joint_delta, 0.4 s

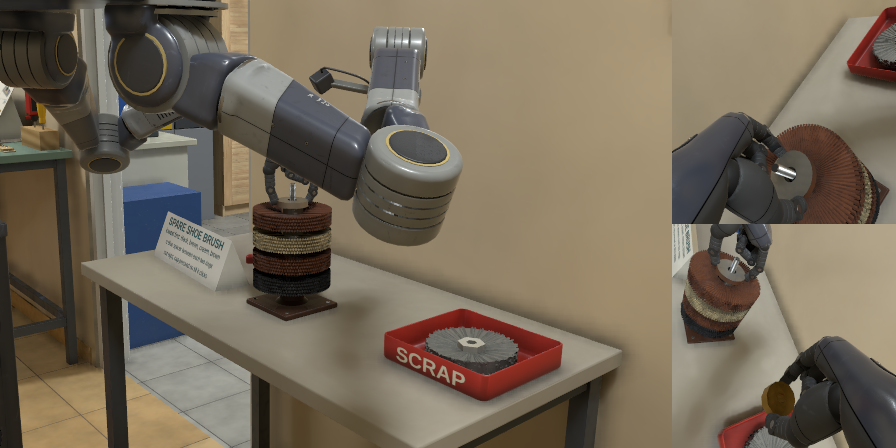R joints 63 71 -73 112 78 -76 -1, 448 -175 251, 0 0 -100, 71 71 0, 19, tips 14 23 125, 15 69 125, 7 45 62, -10 43 56, -22 42 51. L joints 40 57 -74 112 41 -84 34, 470 78 202, 0 -1 -100, -92 40 0, 31, tips 15 -15 124, 15 -77 125, 6 -45 63, -10 -43 56, -22 -42 51. Torso joints 605. Base. Camera -326 -976 473, 63 74 -23, 76 -64 2

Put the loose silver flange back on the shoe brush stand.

R500500500500500500500485t503513497i502487497m500499501r500500500l501500500 L504493493499493506497485t501493499i501507499m500500500r500500500l500500500 B500500500
